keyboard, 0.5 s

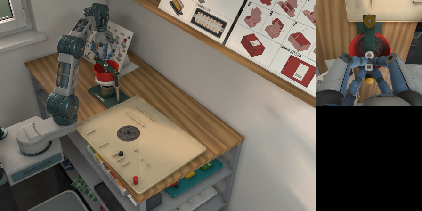R -286 1002 1665, 0 100 0, -100 0 9, 23, tips 0 -19 157, 19 0 156, 0 23 156, -23 0 157. Base. Camera 1263, 0 63 78, 100 -1 0

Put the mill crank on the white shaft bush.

> d6 f5 s9 x15 ring -1 0 0
